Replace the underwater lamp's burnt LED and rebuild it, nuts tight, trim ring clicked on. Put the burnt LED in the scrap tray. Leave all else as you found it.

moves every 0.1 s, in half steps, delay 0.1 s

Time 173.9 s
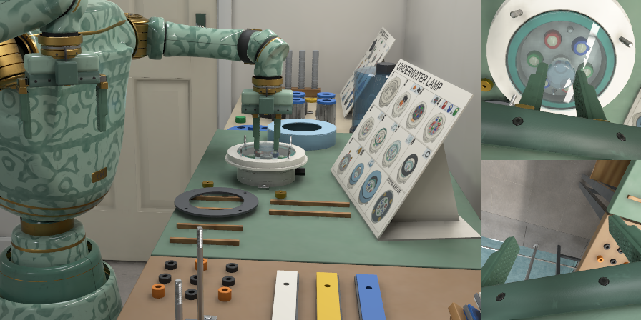C517 R429577539500600500591500542110e366550518 L515612641500600500600500491032e508564713

L500502502500500500513
hold
hold
L498498500
L498486500
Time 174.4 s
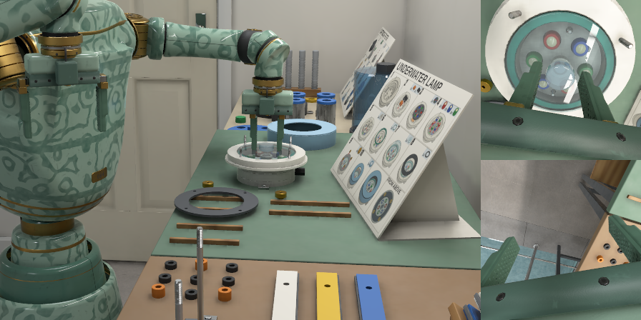C517 R429577539500600500591500542110e366550518 L515613641500600500600500491045e508564714

L498466500
L484454486500500500497
L459454456
L434466429
L418482411
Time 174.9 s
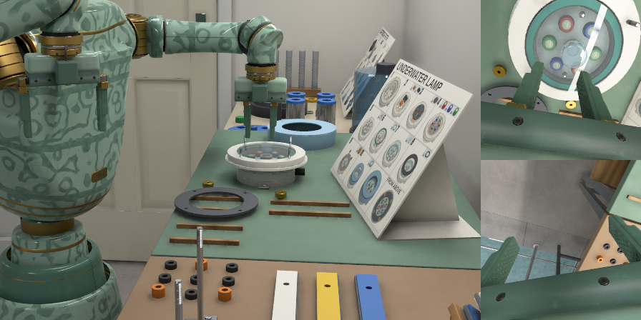C517 R429577539500600500591500542110e366550518 L507603633500600500600500491042e509556706

L409494404500502500500
L406498400e484492389
L406500400e475496388
L406502400e465496389
L411522407e460510396
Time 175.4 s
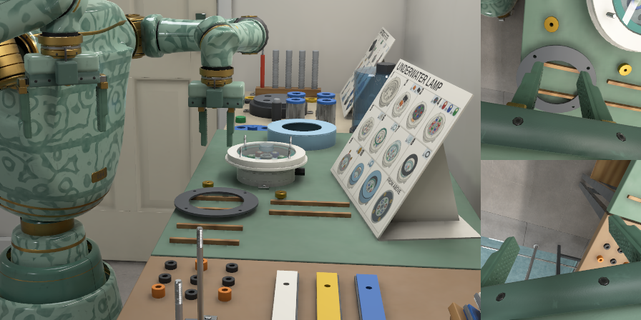C517 R429577539500600500591500542110e366550518 L483603607500600501600500490042e504552677

L425556422e460538414
L448582446e469560443
L473588471e478566468
L489570489
L496534498
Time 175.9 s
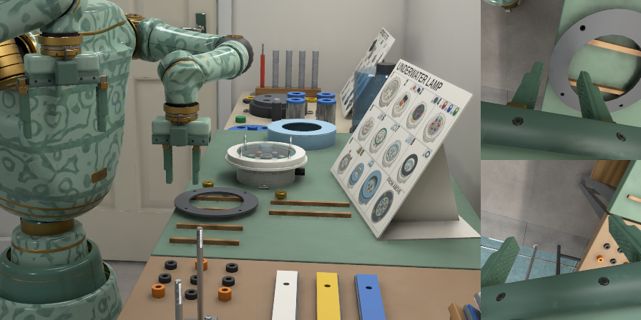C517 R429577539500600500591500542110e366550518 L471620595500600501600500490042e497562663

hold
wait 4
L500500502
hold
hold
hold
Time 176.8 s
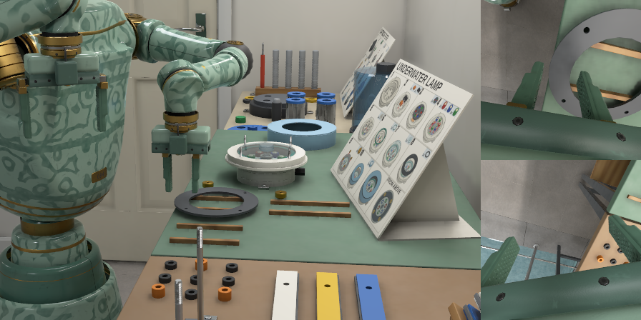C517 R429577539500600500591500542110e366550518 L471622595500600500600500490042e496566663

L500510498
L500520496
L498524498
L498520500
L500512502500500500500
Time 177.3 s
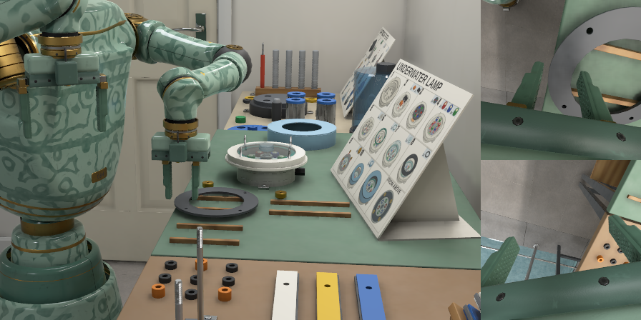C517 R429577539500600500591500542110e366550518 L471627594500600500600500490042e496569663

hold
hold
hold
L498498500500500500474
hold
hold
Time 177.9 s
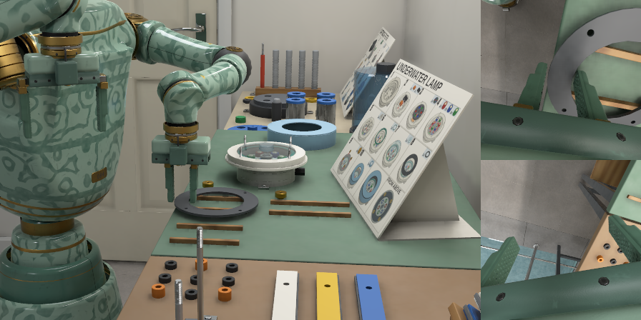C517 R429577539500600500591500542110e366550518 L471627594500600500600500490028e496569663

hold
L500490500
L500474500
L500456500
L498442500
L503420508
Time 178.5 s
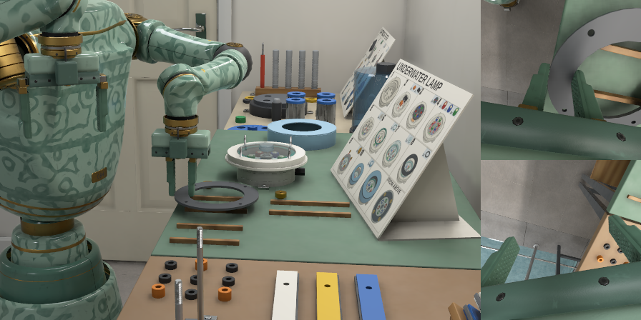C517 R429577539500600500591500542110e366550518 L471621594500600500600500490028e496563663

L510394519
L523400548
L544436586e539460580
L559474612e547490609
L566494621e542504624
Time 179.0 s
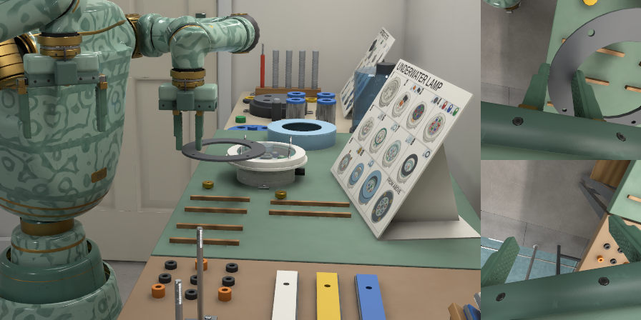C517 R429577539500600500591500542110e366550518 L478601607500600499600500490028e504551679

L566498621e530506627
L564500624e518508629
L557508614e508516622
L549524597
L533530565
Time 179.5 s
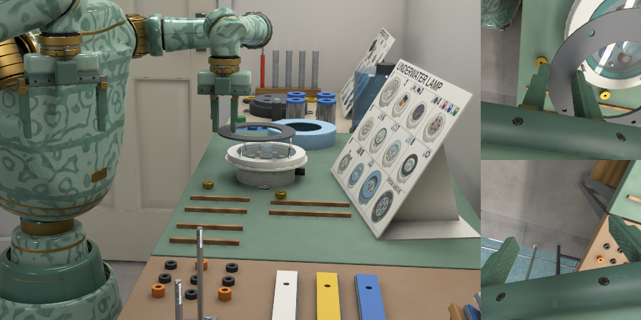C517 R429577539500600500591500542110e365550518 L494601637500600499600500490028e509555711

L515526530
L503516508
hold
hold
hold
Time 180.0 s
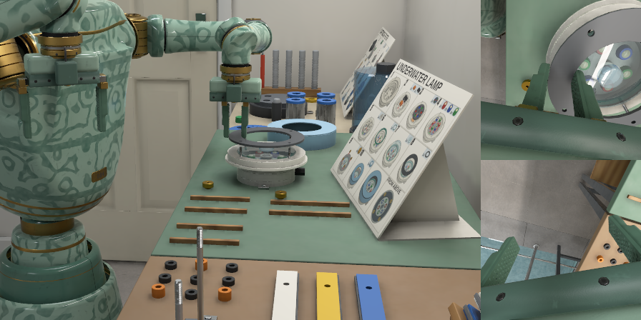C517 R429577539500600500591500542110e365550518 L497606643500600500600500490028e508557715

L500504500500498498500
L502510500
L500514500
L500516500
hold
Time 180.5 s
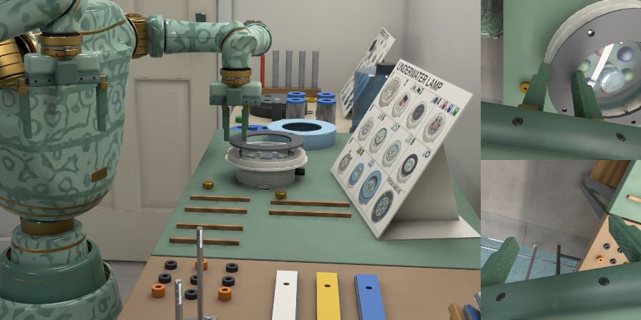C517 R429577539500600500591500542110e365550518 L498609643500600500600500491028e508559715

hold
hold
L500514502
L500524502
L500518502
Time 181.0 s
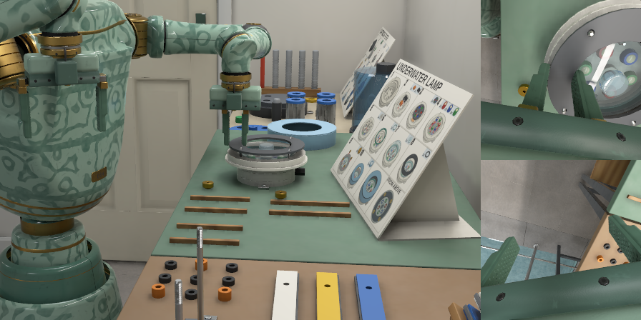C517 R429577539500600500591500542110e365550518 L498612643500600500600500491028e508561715

L500506500500498500500
hold
hold
L500502502500500500512
hold
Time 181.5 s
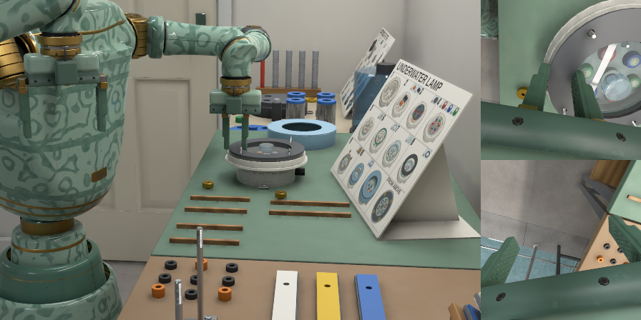C517 R429577539500600500591500542110e365550518 L498613643500600500600500491033e508562715

hold
hold
L498498500
L498478500
L499456506
L496452539
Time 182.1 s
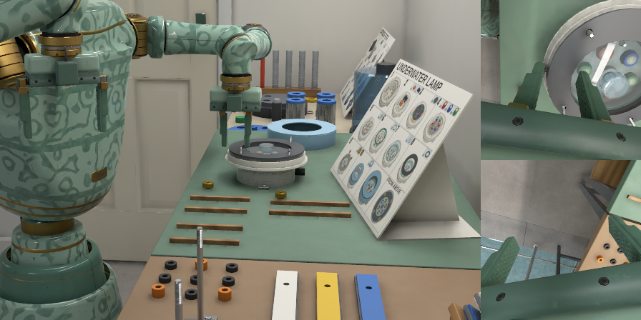C517 R429577539500600500591500542110e365550518 L498609643500600500600500491040e508559715

L492464575
L492480608
L491498620e460508623
L490532612
L492564591
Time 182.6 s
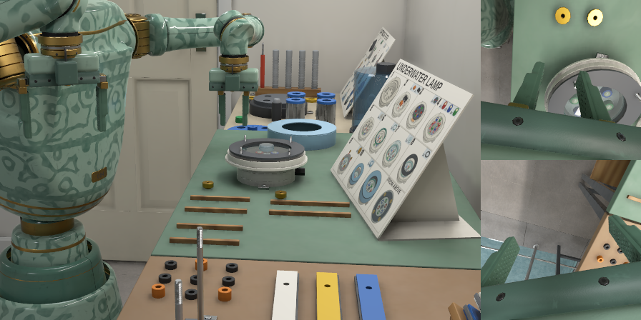C517 R429577539500600500591500542110e365550518 L496605666500600499600500491040e503556735

L496578557
L497574528
L499546508
L500516502
hold
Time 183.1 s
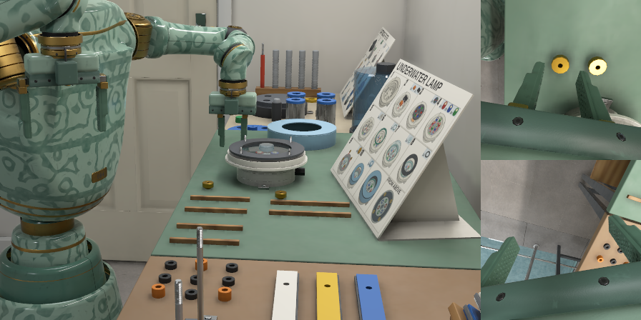C517 R429577539500600500591500542110e366550518 L496621676500600500600500491040e495566749

L498500502
L498502500
L498518500
L498534498
L498540500
L498536500
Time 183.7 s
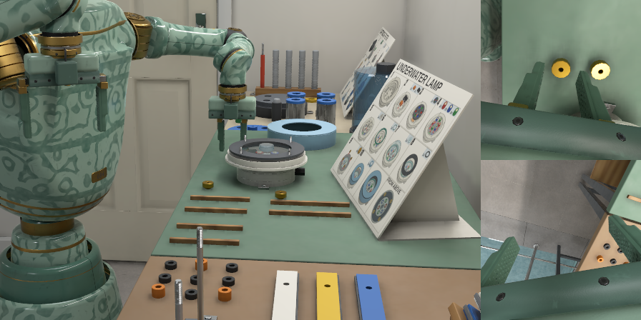C517 R429577539500600500591500542110e366550518 L495626676500600500600500491040e495569749

L500520500
hold
hold
hold
L498500500500500500472
hold
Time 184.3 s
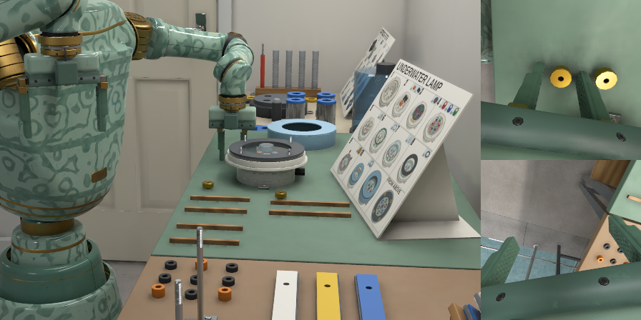C517 R429577539500600500591500542110e366550518 L495629676500600500600500491040e494570749

hold
hold
L500478500500484500500
L500444500500456500500
L499410494500426500500
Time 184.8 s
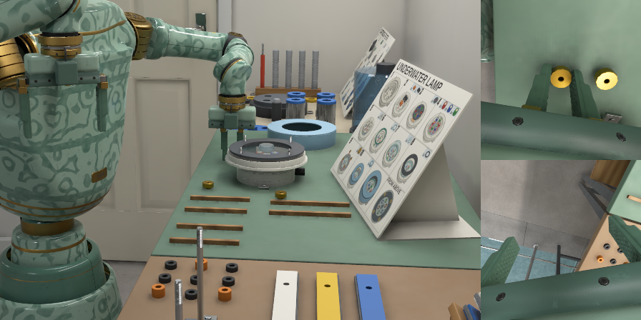C517 R429577539500600500591500542110e366550518 L495626676500600500600500499024e495567749

L501388488500402500500
L503388472500390500500
L505402453500386502500
L508432425500388502500
L512466396500392500500
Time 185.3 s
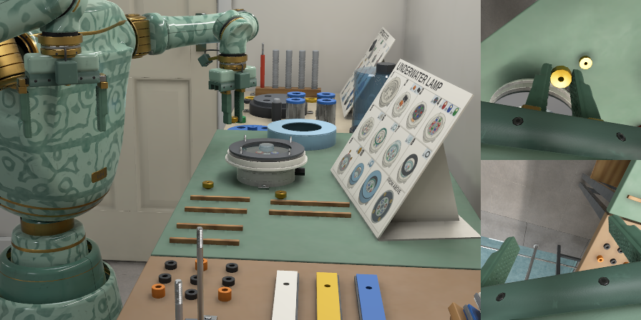C517 R429577539500600500591500542110e366550518 L496600668500600500561500580024e501548738

L514492378500396500500
L516500369498396500500
L514500378496402498500e513470382
L512500390496414498500e504478395
L509504422498438498500e500488426
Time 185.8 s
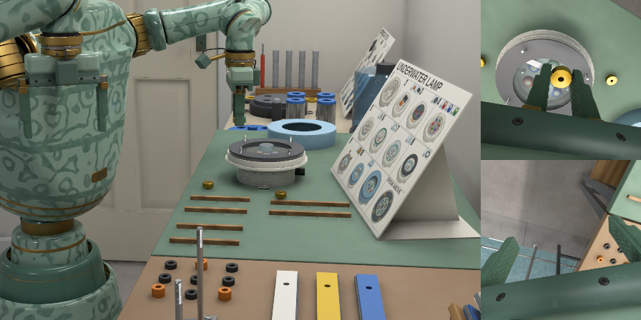C517 R429577539500600500591500542110e366550518 L500599637500600501472499596024e507538706

L506512463498470498500
L501512492
hold
hold
hold
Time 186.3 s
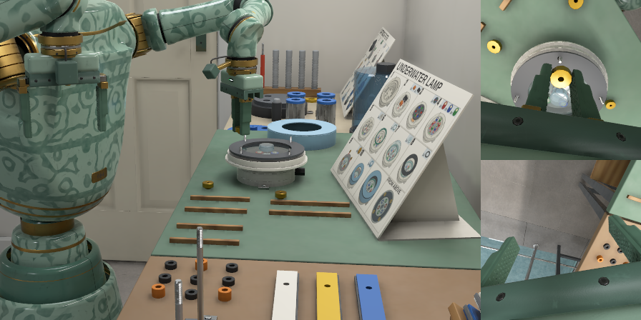C517 R429577539500600500591500542110e366550518 L501601630500600500454500589024e507538702

hold
L500520498
L500538496
L500538498
L498524500
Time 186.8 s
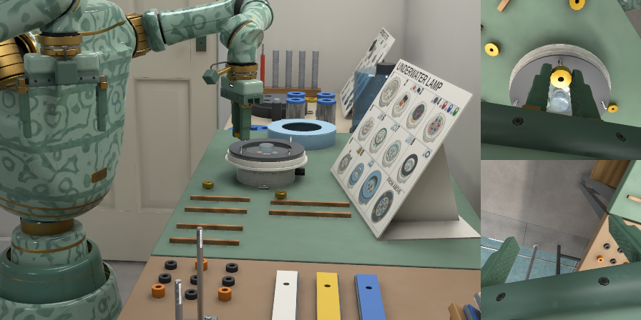C517 R429577539500600500591500542110e366550518 L501606629500600500454500589024e508542701

L498516502
L498514500
L500514500
L500512500
L500508500
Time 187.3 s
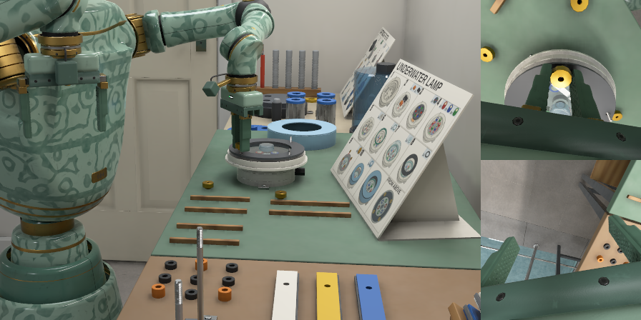C517 R429577539500600500591500542110e366550518 L501610629500600500454500589024e508544701

hold
hold
L500502500500550500500
L500502500500600500500
L500502500500620500500
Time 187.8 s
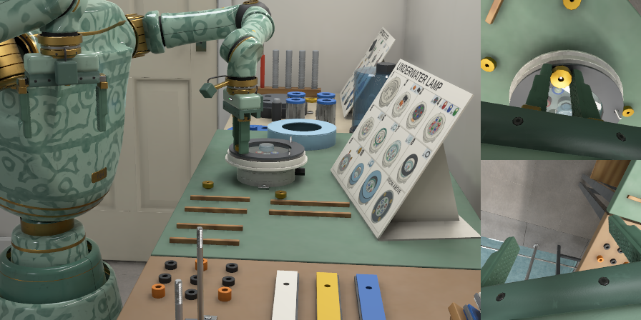C517 R429577539500600500591500542110e366550518 L501611629500600500487500599024e509547701

L500502500500622500500e504546504
L500502500500624500500
L500502502498624500500
L500502502498626500500
L500502502500624500500e498544498
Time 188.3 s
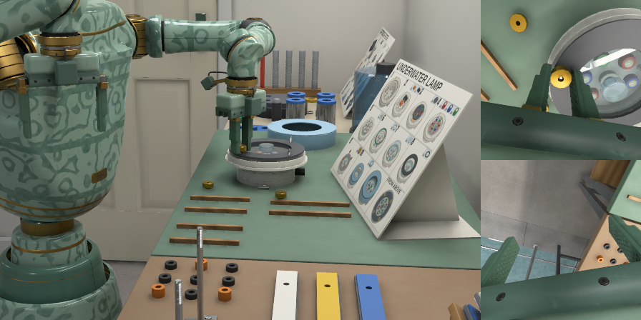C517 R429577539500600500591500542110e366550518 L501611629500600500583500556024e509558702

L502502502500624500500
L502502502500624500500
L502502502500624500500e496546496
L502502504500624498500
L502502504500624498500
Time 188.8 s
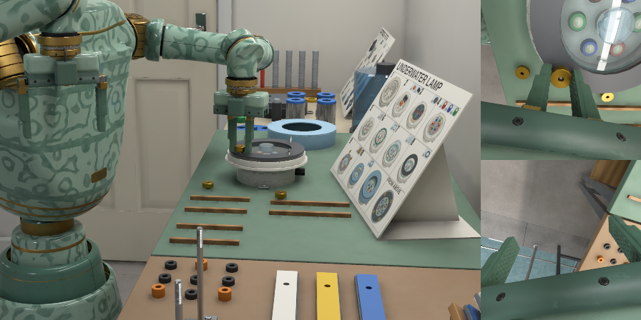C517 R429577539500600500591500542110e366550518 L500611629500600500586500449024e508569701

L502502504500624500500e491544493
L502502504500624500500
L504504504498624500500
L504504504498624500500e494520497
L504502504500624498500e498508500
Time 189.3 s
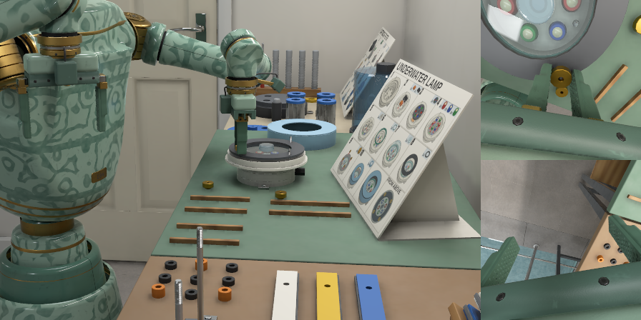C517 R429577539500600500591500542110e366550518 L500611629499600500492500400024e506577699

L504502504500624498500e500500502
L504502502500624498500e500500502
L504502502500624498500e500502502
L504502502500624498500e500506502
L502502502500622500500e498506502
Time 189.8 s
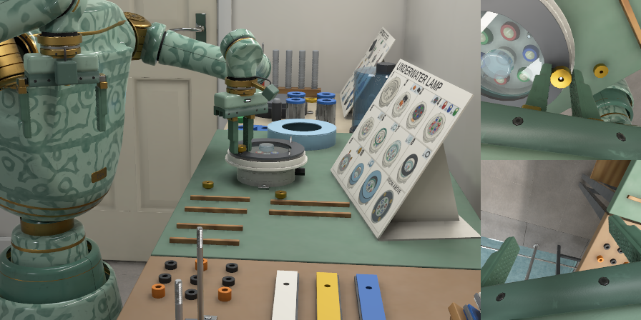C517 R429577539500600500591500542110e366550518 L500611629500600500407500464024e506577699

L502502502500624500500e498504502
L502502502498624500500
L502504502500618500510
L502504502500576500509
hold
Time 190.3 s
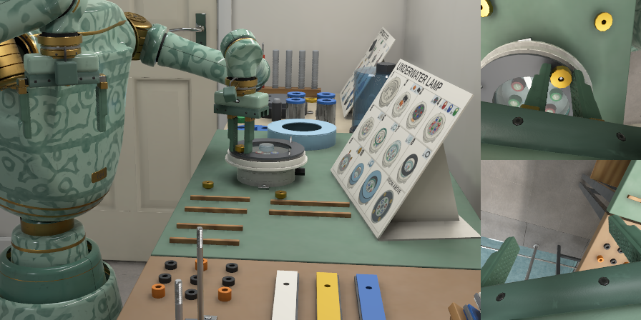C517 R429577539500600500591500542110e366550518 L501611629500600500418500558033e505581698

hold
L498498500500492500500
L498498500500452500500
L500498502500406500500
L500496502500382500500
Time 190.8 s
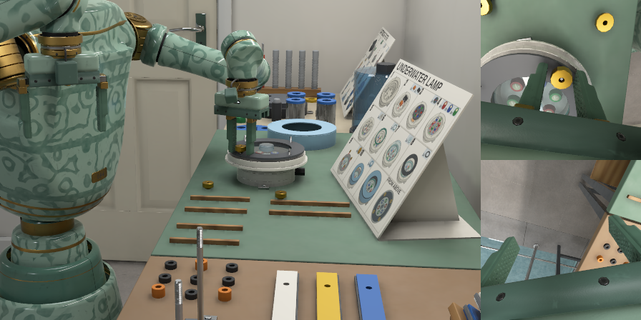C517 R429577539500600500591500542110e366550518 L501611629500600500404500529033e506578699

L500496500500376500500
L498498500500376500500e509464509
L500498500500378500500
L500498500500378500500
L498496500500378500500
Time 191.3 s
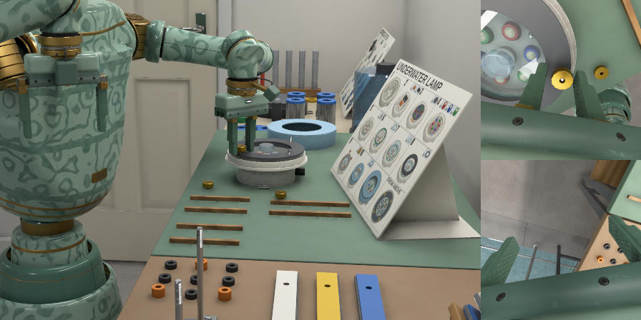C517 R429577539500600500591500542110e366550518 L501611629500600500432500426033e508567701

L498496500500378500500
L500496500500378500500e502464504
L500498500500378500500
L498498500500378500500
L498498500500378500500
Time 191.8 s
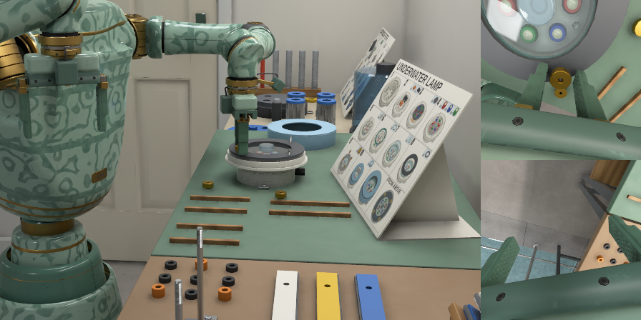C517 R429577539500600500591500542110e366550518 L501611629500600500537500407033e509556702

L498498500500378500500
L498498500500378500500
L498496500500378502500
L498496500500378502500
L500498500500376500500
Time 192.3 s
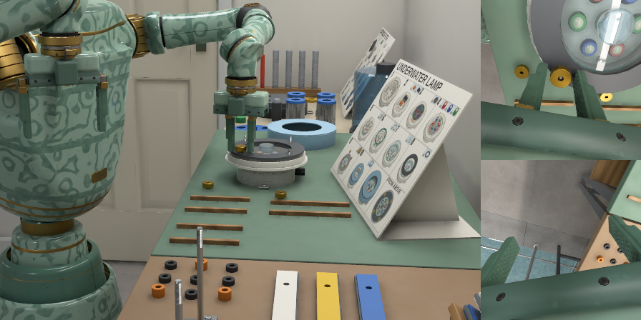C517 R429577539500600500591500542110e366550518 L501611629500600500600500493033e508545701

L500498500500378500500
L498498500500378500500
L498496500500378502500
L498496500500378502500
L500498500500378500500
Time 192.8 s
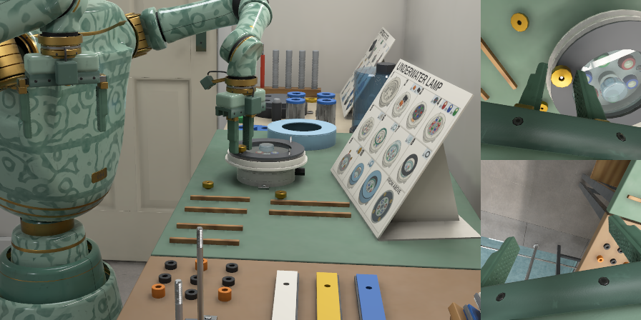C517 R429577539500600500591500542110e366550518 L501610629500600500549500587033e505534699

L498498500500386500479
L498498500500428500500
hold
hold
L498498498498508500500
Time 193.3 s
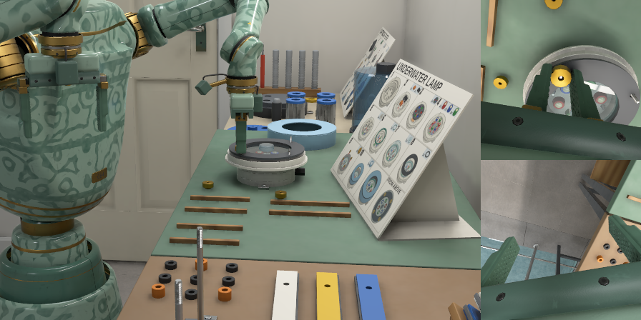C517 R429577539500600500591500542110e366550518 L501611630500600500497500600023e503528697

L498498500498550500500
L498498500500596500500
L498498500500620500500
L498498500498624500500
L498498500498624500500
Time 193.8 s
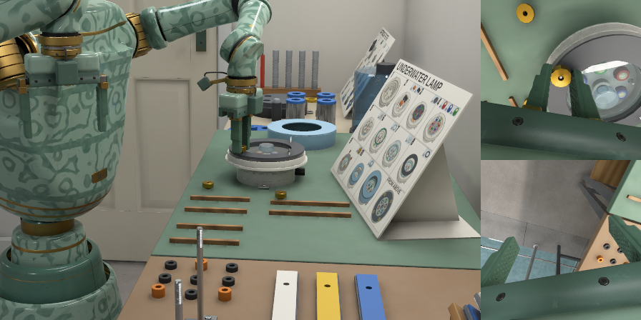C517 R429577539500600500591500542110e366550518 L501611629500600500569500572023e506536700

L500498500498624500500
L500498500498622500500
L500498500500620500500
L500498502500622500500
L500498502498624500500
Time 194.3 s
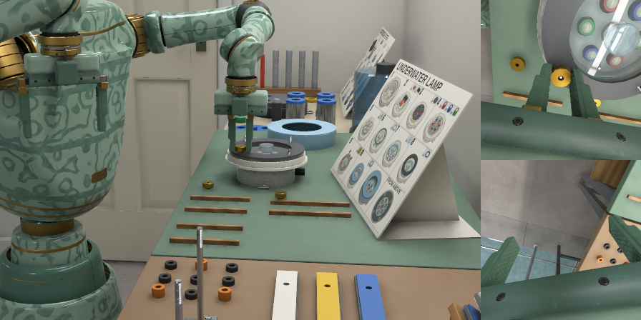C517 R429577539500600500591500542110e366550518 L501611629500600500595500469023e509547701

L500498502498622500500
L500498502500620500500
L502498502500622498500
L502498502500624498500
L502498502500624498500e498546498
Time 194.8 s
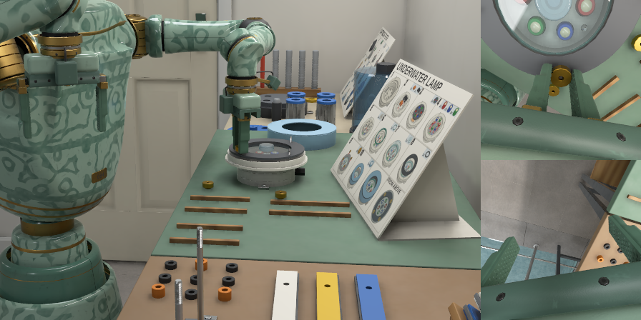C517 R429577539500600500591500542110e366550518 L501610629500600500513500401023e509558702

L502498502498624500500
L502498502498620500500
L502500502498622498500
L502500502498622498500
L502500502500622500500
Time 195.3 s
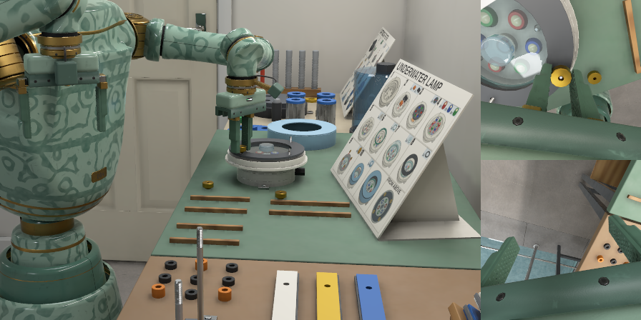C517 R429577539500600500591500542110e365550518 L500610629500600500417500445023e508569701

L502500502500622500500e491546491
L502500502498624500500
L502500502498622500500e493532495
L502500502498614500510
L502500502500574498500
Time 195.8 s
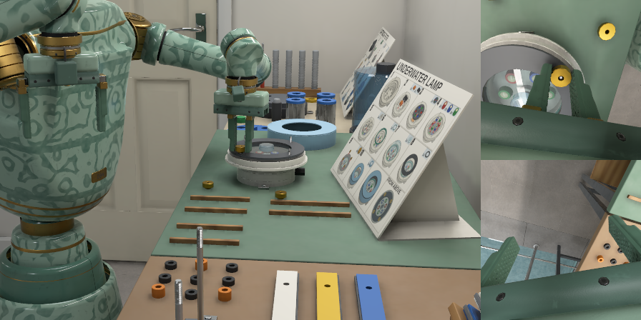C517 R429577539500600500591500542110e366550518 L501610629500600500413500550028e506578698

hold
L498500500500504500500
hold
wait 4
L498498500
hold
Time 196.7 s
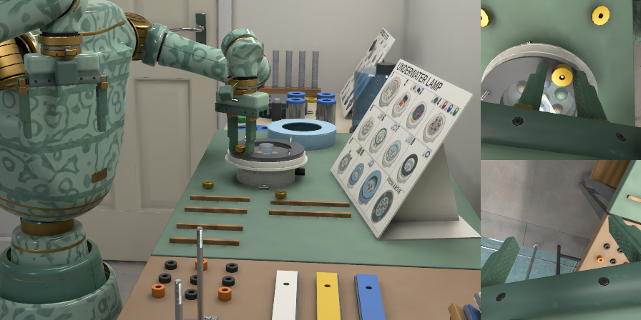C517 R429577539500600500591500542110e366550518 L501610629500600500420500560033e506579698

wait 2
L498500500500450500500
L498498500500400500500
L498496502500378500500
L498498502500380500500
L498498500500378500500e507464507
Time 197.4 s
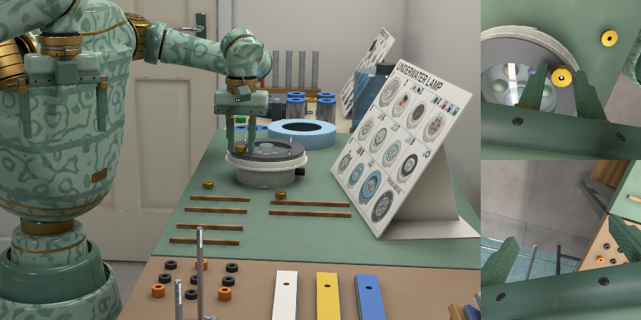C517 R429577539500600500591500542110e366550518 L501610629500600500400500495033e508570700

L500498500500378500500
L500498500500380500500
L498498500500378500500
L498498500500376500500
L498498500500376500500
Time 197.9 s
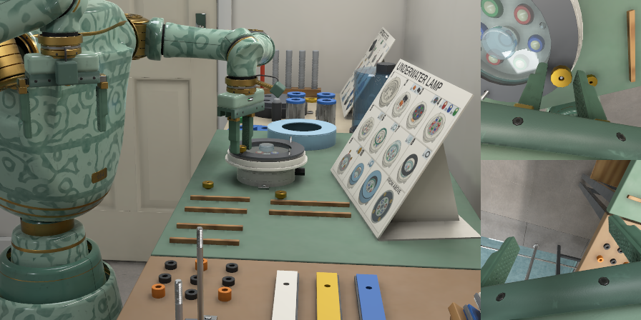C517 R429577539500600500591500542110e366550518 L501611629500600500450500413033e509562701

L500498500500378500500
L500498500500378500500e500468500
L498498500500378500500
L498498500500378500500
L498498500500378500500
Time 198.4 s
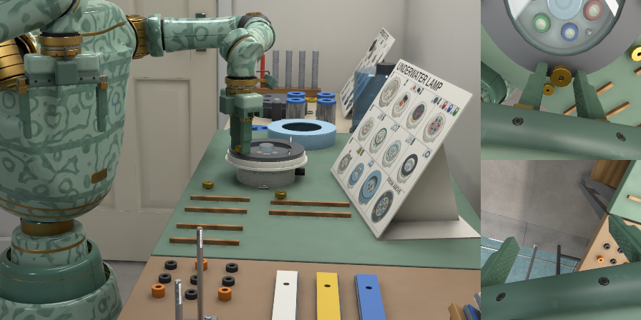C517 R429577539500600500591500542110e366550518 L501611629500600500566500425033e509549701

L498498500500378500500
L498498500500378500500
L500498500500378502500
L498498500500378502500
L498498500500376500500
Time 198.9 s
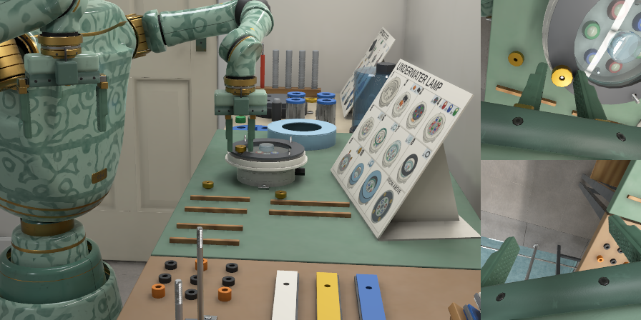C517 R429577539500600500591500542110e366550518 L501611629500600500596500527033e507538700

L498498500500378500500
L498498498500378500500
L498498500500380500500
L498498500500386500479
L500498500500428500500
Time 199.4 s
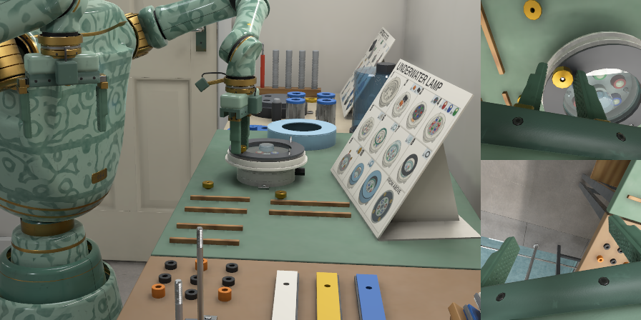C517 R429577539500600500591500542110e366550518 L500611629500600500518499598033e503527696

L500498498498474500500
hold
L498498498498510500500
L498498498498552500500
L500498498498596500500
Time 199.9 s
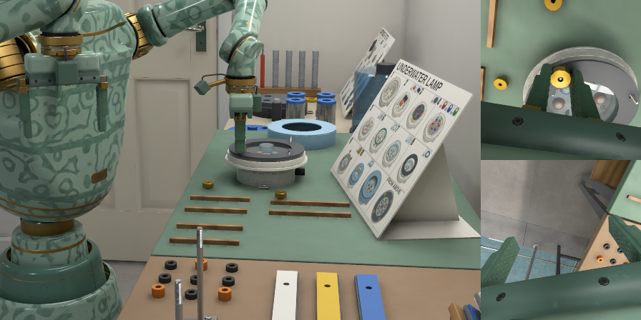C517 R429577539500600500591500542110e366550518 L501610630500600500502500600023e503527697

L500498498498620500500
L500498498498626500500
L500498496498624500500
L500498496498626500500
L500500496498626500500
